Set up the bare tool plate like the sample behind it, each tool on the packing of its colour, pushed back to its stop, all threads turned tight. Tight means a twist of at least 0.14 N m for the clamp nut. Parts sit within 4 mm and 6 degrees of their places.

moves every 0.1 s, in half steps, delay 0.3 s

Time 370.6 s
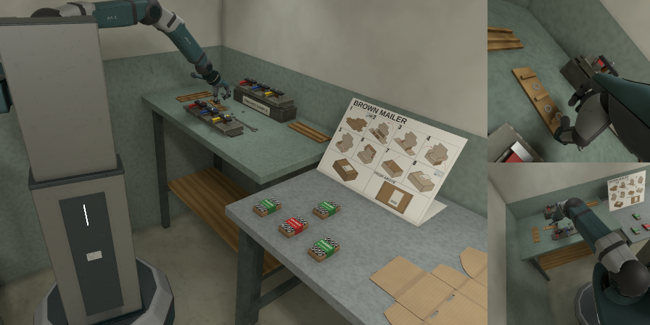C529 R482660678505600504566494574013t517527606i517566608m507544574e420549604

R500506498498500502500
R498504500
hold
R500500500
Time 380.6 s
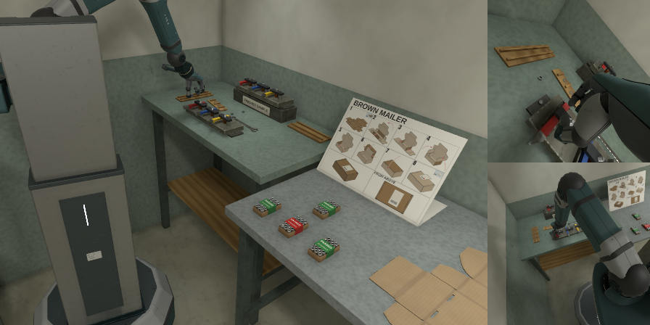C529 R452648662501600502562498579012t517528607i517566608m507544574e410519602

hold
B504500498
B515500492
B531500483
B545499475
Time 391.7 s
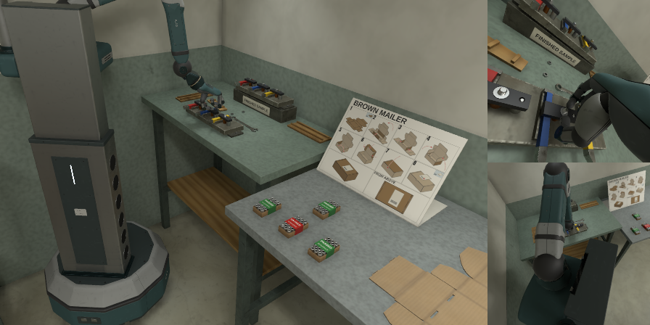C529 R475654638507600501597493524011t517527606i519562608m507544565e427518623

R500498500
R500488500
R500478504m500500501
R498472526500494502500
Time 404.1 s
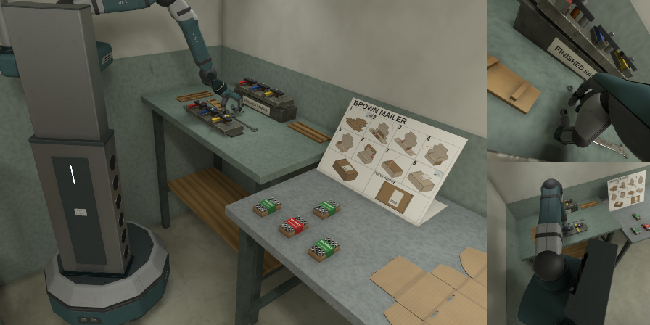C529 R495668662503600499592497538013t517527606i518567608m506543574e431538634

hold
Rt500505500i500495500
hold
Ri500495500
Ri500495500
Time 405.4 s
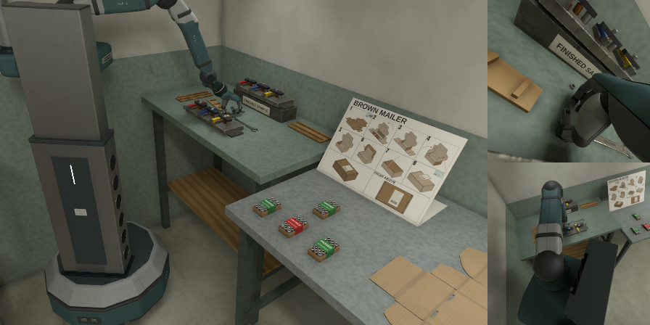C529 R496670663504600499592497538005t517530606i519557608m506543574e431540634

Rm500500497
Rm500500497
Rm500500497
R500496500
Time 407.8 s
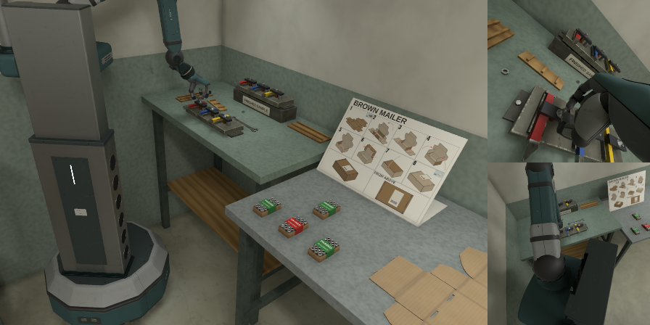C529 R460650657501600500591500542002t518534606i519557608m506545563e419511635

R502510500
hold
hold
R500502500
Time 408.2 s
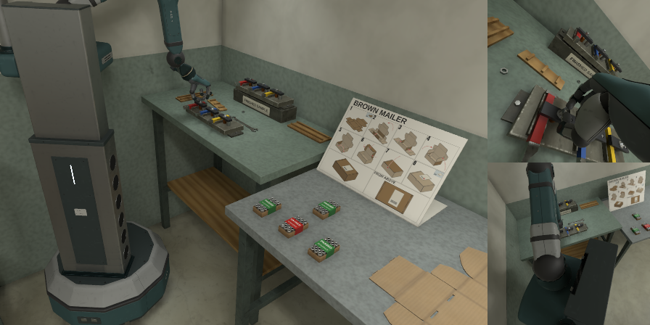C529 R461652658501600500591500542002t518534606i519557608m506545563e420513635

hold
Rt500502499i500497498
Rt500501500i500499500
Rt500499500i500501500
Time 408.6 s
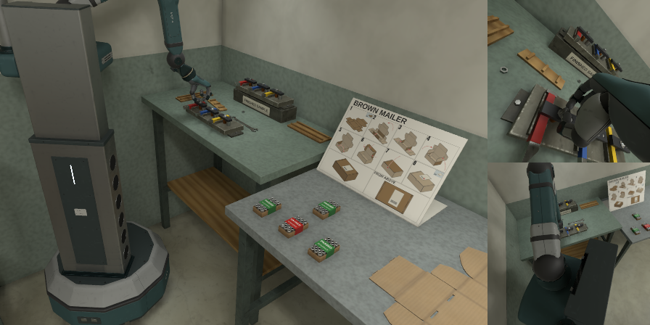C529 R461652658501600500591500542002t518534606i519557608m506545563e420513635

R500502500t500496500i500503500
Rt500495500i500504500
hold
Ri500502500
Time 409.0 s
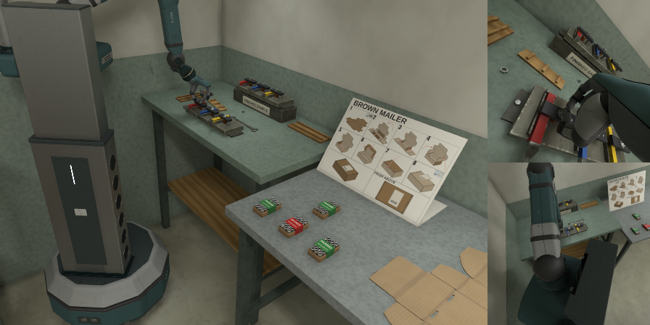C529 R461652658501600500591500542003t518534606i519558609m506545563e420513635

Rt500501500i500502500m500499503
Rm500500506
R496502498500500498500i499501499m500500506
R496502496500500496500m500500506
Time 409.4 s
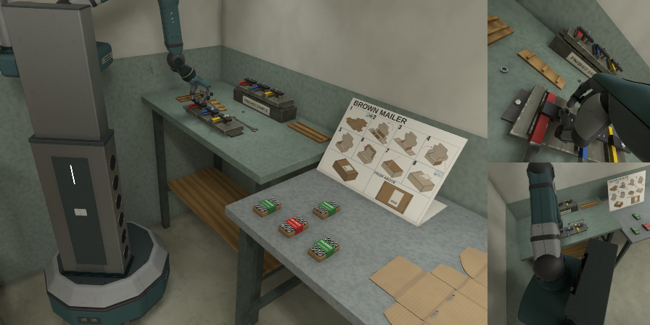C529 R461653658501600500591500542010t518529606i519562608m506545563e420514635

R501504490500500496500m500499505
R507506486498500496500
R512506493m500500502
R516504503m500500502
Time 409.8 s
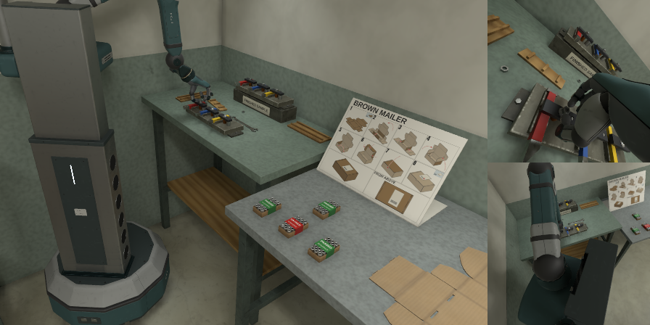C529 R460653657502600500591498542009t518530606i518563607m506544570e420514635

R507502514502500502500
R495500522504500502500
R492498528504500502500
R492498530504500500500t503501500
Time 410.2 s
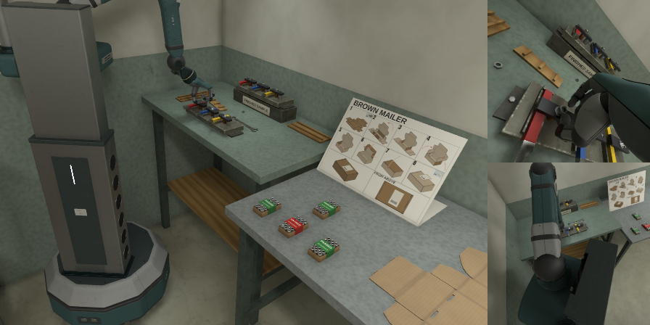C529 R463654656503600499591497542008t517530606i518564607m506543574e422515635

R483498515504500500500t504502499
R469500490t502503499
R478500475498500500500t500501499
R498500472496500498500t499500500
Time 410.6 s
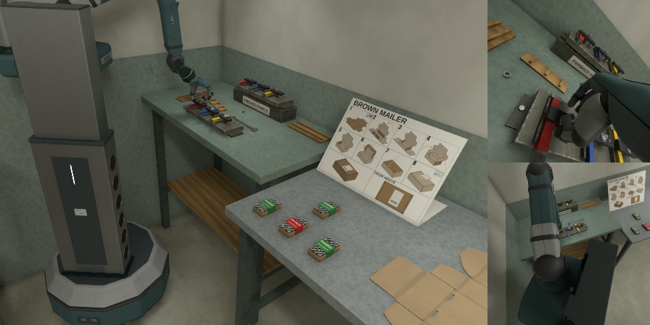C529 R460654661502600502591497542009t517529607i518564607m506543574e420516637

R508502472494500498500i500499500
R510502471
R521500487i501496499
R533498510
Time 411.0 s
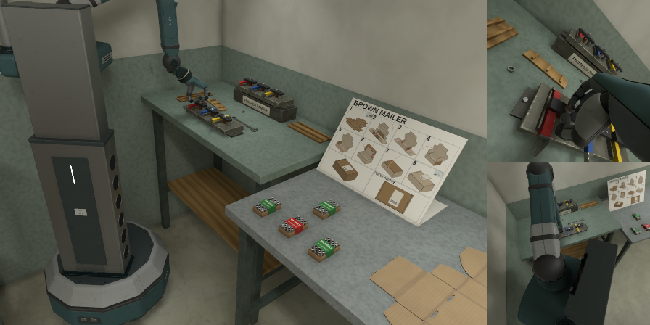C529 R458654657503600501591497542009t518531606i517566608m506543574e420515636

R523500523i500499500
R502500526504500502500
R492498528
R490498529504500500500
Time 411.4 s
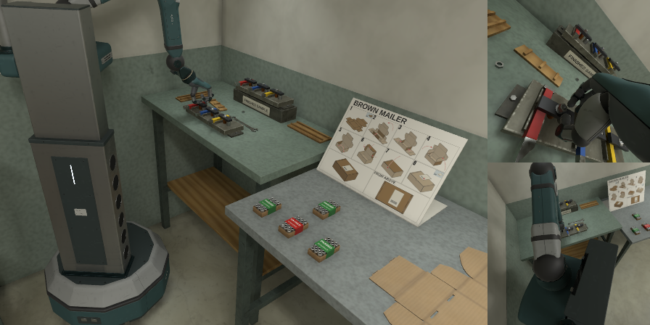C529 R463654656503600499591497542008t517530607i518563607m506543574e422515634

R481500515504500500500t504503498
R470502492
R478500475498500500500t501501499
R498498472496500498500
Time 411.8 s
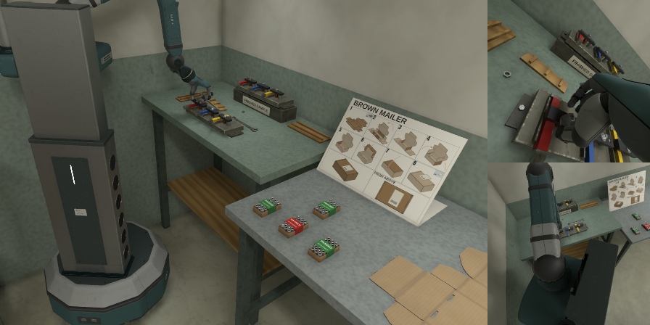C529 R460654661502600502591497542009t517529607i518563608m506543574e420515637

R508500472494500498500t499499501
R510502471
R521500485
R534500508i500497499
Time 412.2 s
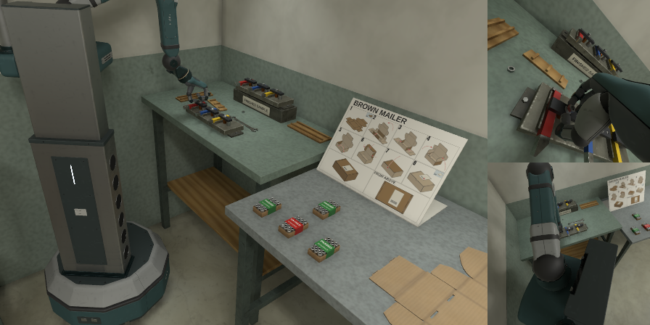C529 R458654657503600501591497542008t518531606i518566609m506543574e420515636

R523500523i500499500
R500500528504500502500
R490498529506500502500t501501499
R490500529
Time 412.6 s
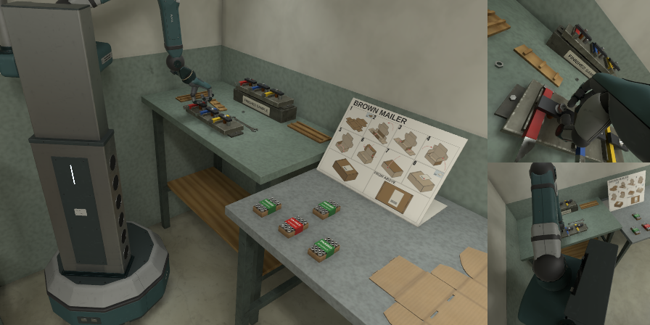C529 R463654656503600499591497542008t517530607i518563608m506543574e422515634

R483500513502500500500t504503498
R471500490t502502498
R478498475498500500500t501501500
R498498474496500498500t500500501
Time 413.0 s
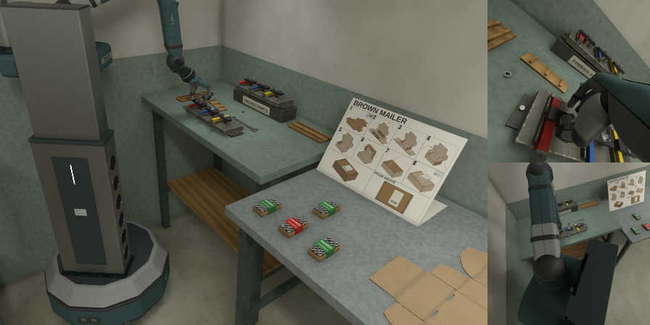C529 R460654661502600502591497542008t517530607i518563608m506543574e420516637

R514502475496500498500i500500499
R518502475496500498500
R511500481496500500500t499500500i500498499
R504500492498500500500
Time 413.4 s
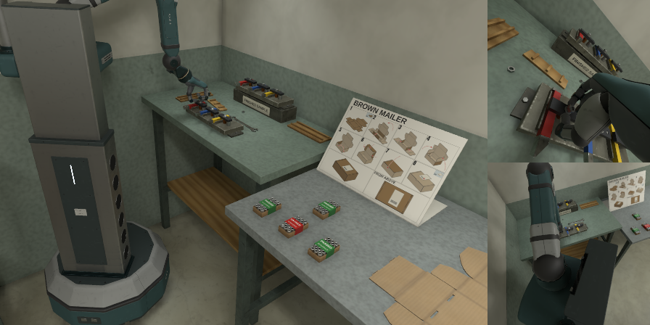C529 R458654657503600501591497542008t518531607i517565609m506543574e420515636

R502500500
hold
R502500500
R514500507
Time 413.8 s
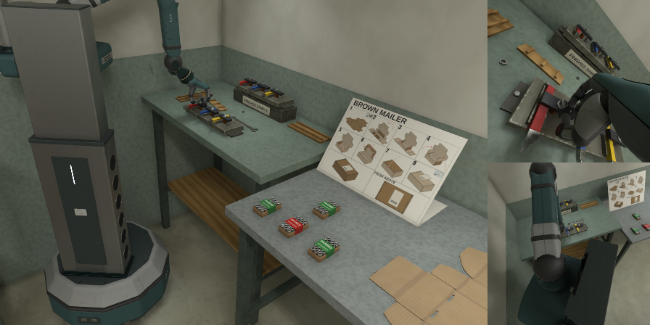C529 R460654654504600499591497542008t518531607i518564608m506543574e421515634

R523500513502502500500
R513500521
R496500526504500502500
R490498529504500502500
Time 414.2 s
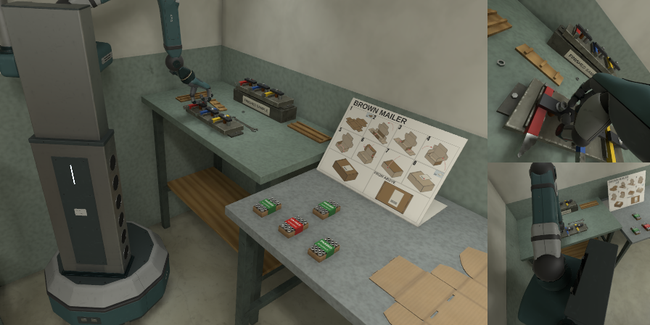C529 R462654655504600499591497542008t517531607i518564608m506543574e421515634

R490498529504500500500t504501499
R481500515504500500500t505503498
R468502492t503503498
R478500475498500500500t501501499
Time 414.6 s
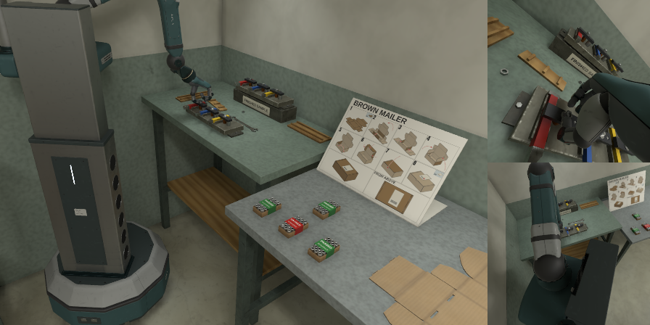C529 R461654660502600502591498542010t515528608i518564608m506543574e421515636

R498498472496500498500
R508500472494500498500t499500501
R510502471t499500501
R521500485
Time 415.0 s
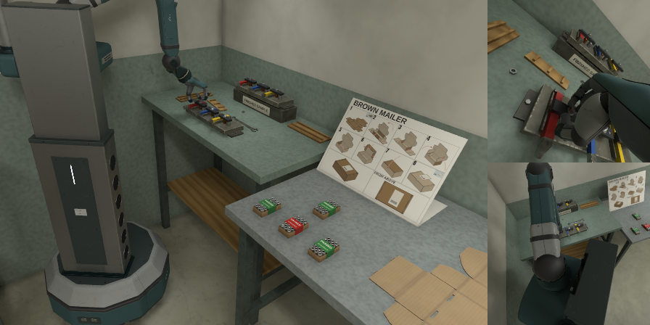C529 R457654658503600502591497542008t519531606i517565608m506543574e420515637

R534500508i501497499
R523500523
R502500528504500502500i500499500
R492498530i499500500
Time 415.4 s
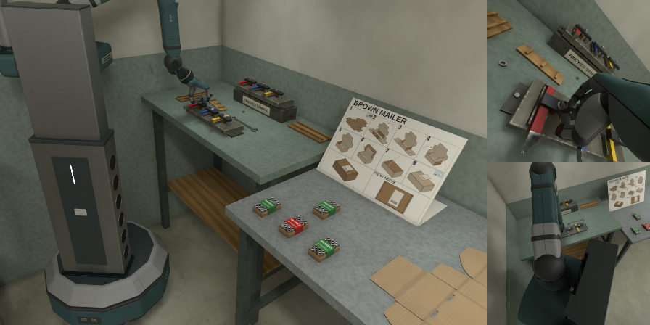C529 R461654655503600500591497541008t518531607i518564608m506543574e421515634

R490500529504500500500t504502499
R483500515504500500500
R469500490t502503498
R478498475498500500500
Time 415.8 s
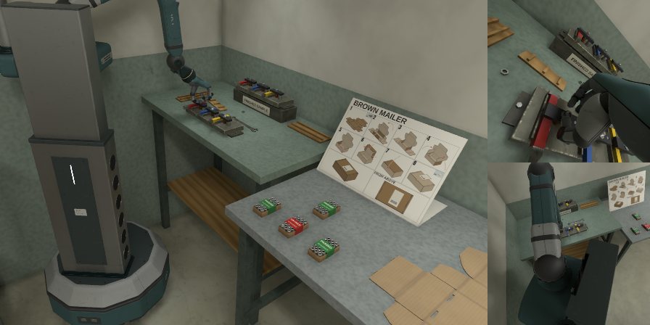C529 R460654660502600502591497542010t516528608i518563608m506543574e421515636

R498500472496500498500t499500500
R508502472494500498500
R508502470i500498499
R521500485i501497499
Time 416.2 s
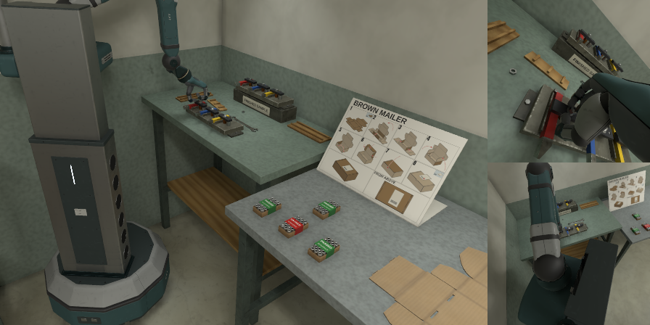C529 R457654658503600502591497542008t518531606i517565608m506543574e420515637

R533500510i500497499
R523500523
R502500526504500502500
R492498528t501501500i500501500
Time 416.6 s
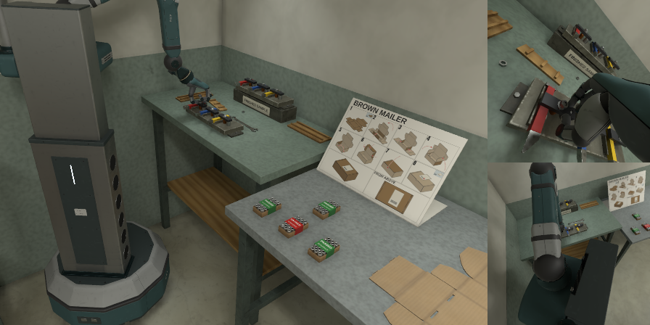C529 R461654655503600500591497541008t517530606i518564608m506543574e421515634

R492498530504500500500t504502499i500501500
R481500515504500500500t505503498
R468500492t503503498
R478498475498500500500t501501499i500499500
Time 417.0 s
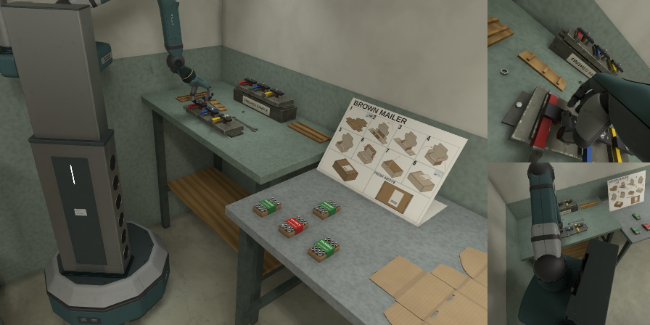C529 R461654660502600502591497542010t515528608i518564608m506543574e421516636

R498498472496500498500t499500500
R508502472494500498500
R510502471
R521500485
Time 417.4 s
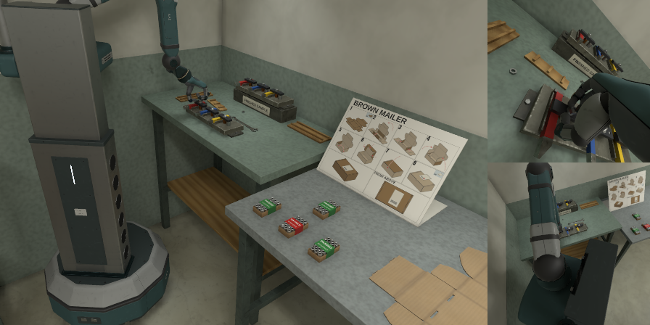C529 R457654658503600502591497542008t519531606i518565608m506543574e420515637

R533500510i500497499
R523502523
R502500526504500502500i500500499
R492498530i500501500
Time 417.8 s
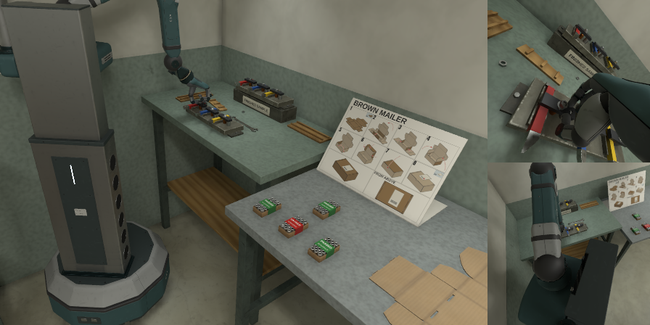C529 R461654655503600500591497541008t518531606i518564608m506543574e421515634

R492498532506500500500t503501500
R483498515t503502499
R469500490t502502499
R478500475498500500500t501501499
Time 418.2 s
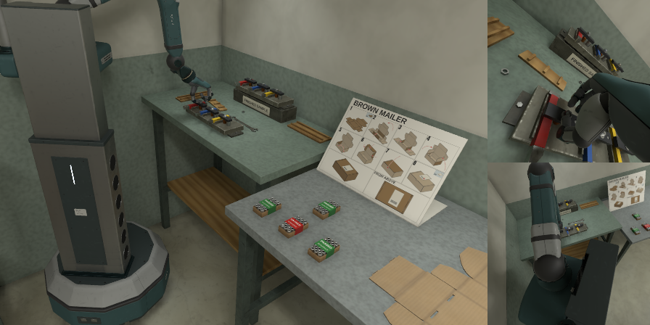C529 R460654660502600502591497542010t516529607i518564607m506543574e421516637

R498500472496500500500t499500500i500499500
R516500475494500498500t499500500i500499500
R520500475
R511500483i500497499
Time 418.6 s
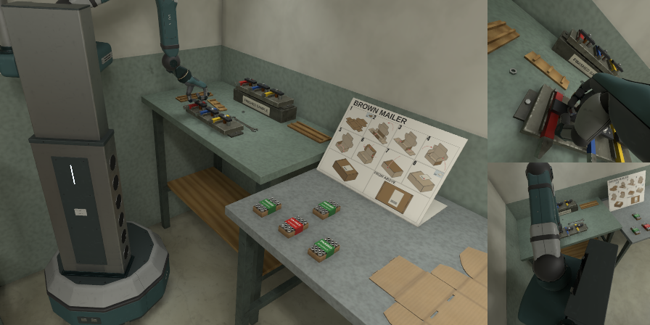C529 R457654658503600502591497542008t519531606i518565608m506543574e420515637

R504500494498500500500
Ri500499500
hold
R502500498i500501500
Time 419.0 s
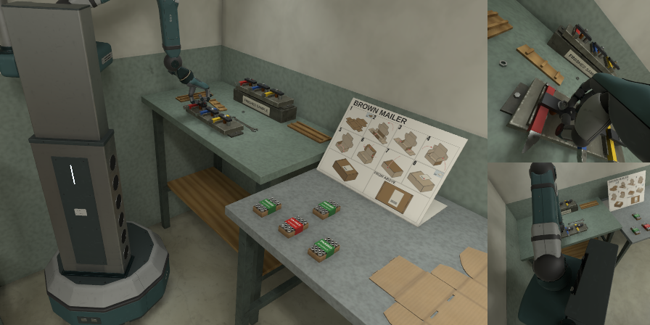C529 R460654654503600500591497542008t518531606i518563608m506543574e421515634

R512500505
R521500511
R513500519502500500500
R496500524504500500500
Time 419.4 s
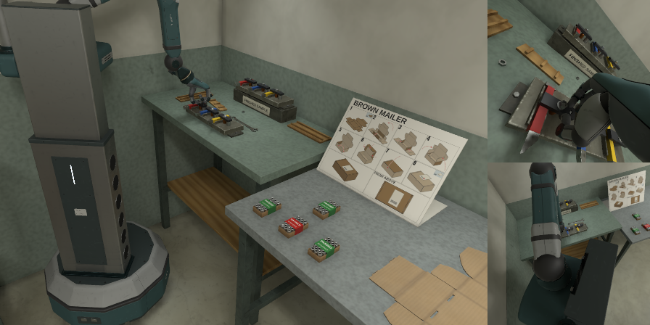C529 R460654654503600499591497542007t518531606i518563608m506543574e421515634

R490498529506500502500
R492498532
R483498513502500500500t504501499
R469500490
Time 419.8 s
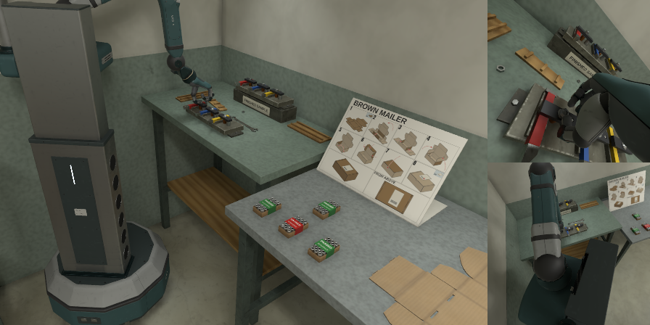C529 R461654658503600501591497542009t514530607i518564608m506543574e421516635

R478500475
R498500474496500498500t499500500
R508502470494500498500i500498499
R508502468i500496499
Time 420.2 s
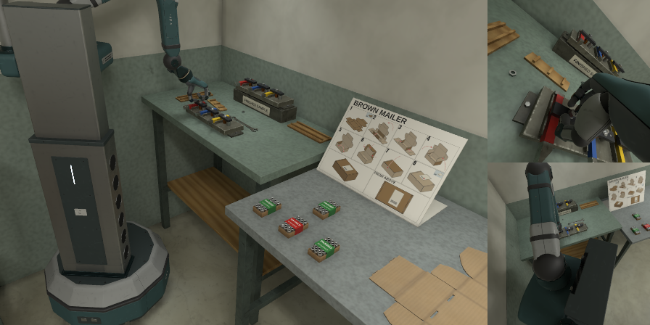C529 R457654659502600503591497542008t518530606i518564608m506543574e420515638

R521500485498502500500i500495499
R533500510i500496499
R523500523i500499500
R502500526504500502500
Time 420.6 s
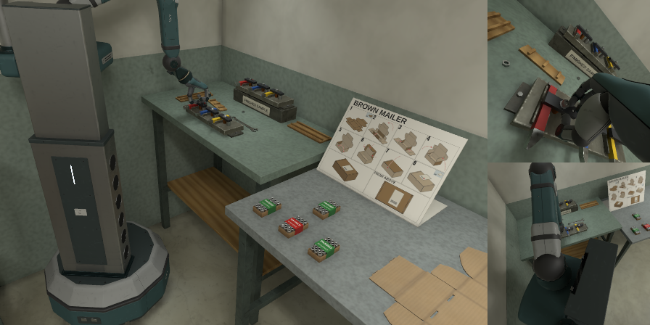C529 R459654654503600500591497541009t517530606i518565608m506543574e421515635

R492498528t501501500i500501500
R492498530504500500500
R481500515504500500500t504502499
R468500492t502503498
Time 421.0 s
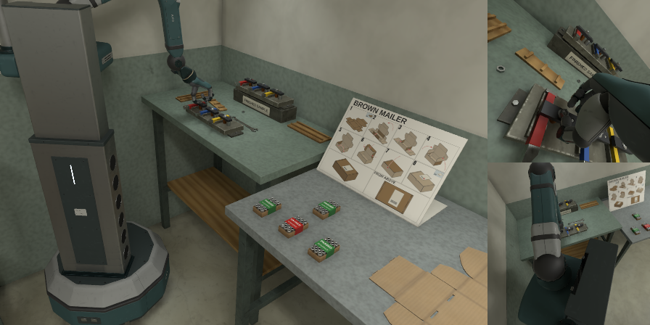C529 R461654658502600501591498541009t515529607i518563608m506543574e421515635

R478498475498500500500t501501499
R498500472496500498500t499500500
R508502470494500498500
R508502468i500496499
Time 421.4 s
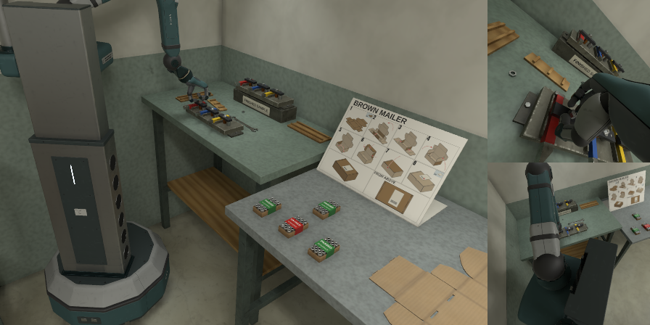C529 R457654660502600503591497541007t519531606i518563608m506543574e420515638

R521500485i500495499
R533500510i500496499
R525500524i500499500
R502500526504500502500
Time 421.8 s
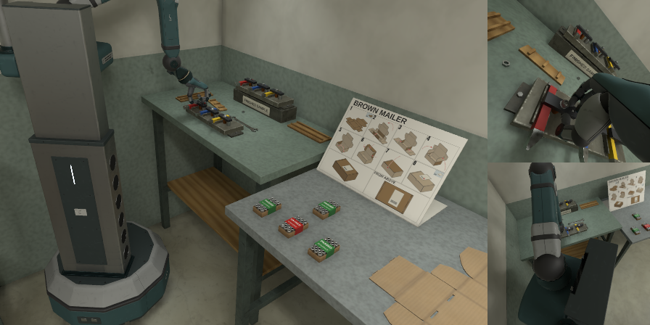C529 R459654654503600500591497541008t518530606i518565608m506543574e421515635

R492498528i500501500
R490498529504500500500t503502499
R481500515504500500500t504502499
R468502492t502503498
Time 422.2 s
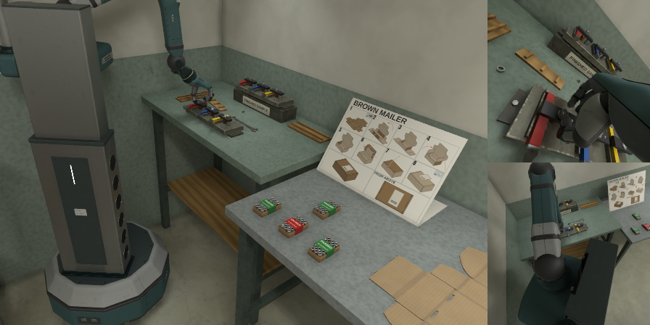C529 R461654658502600501591498541009t514529607i518563608m506543574e421515635

R478500475498500500500t501501499
R498498472496500498500t499500500
R508500468494500498500
R510502467i500496498
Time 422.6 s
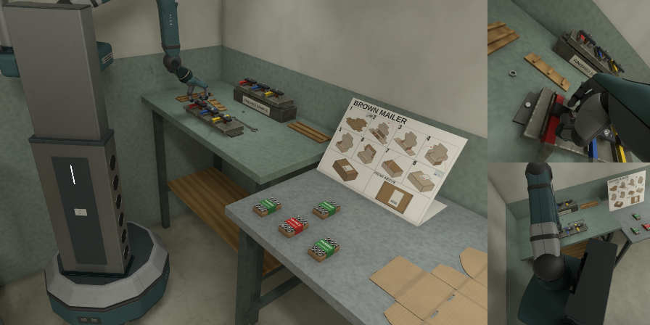C529 R456654660502600503591497542007t518531606i518563608m506543574e420515638

R521500485498502500500i500495498
R533500512
R523500523i500499500
R502500526504500502500
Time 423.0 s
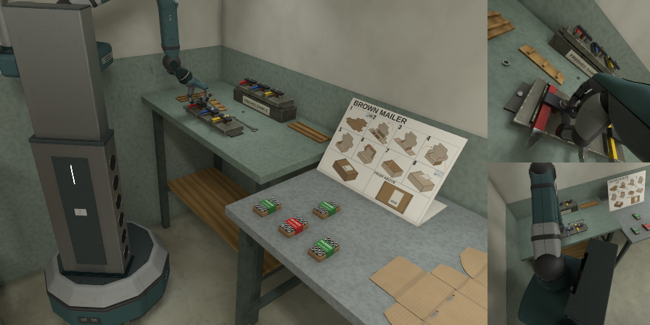C529 R459654654503600500591497542008t517531606i518564608m506543574e421515635

R492498528i500501501
R490498529504500500500t503502499i500501500
R481500515504500500500t504502498
R470502492
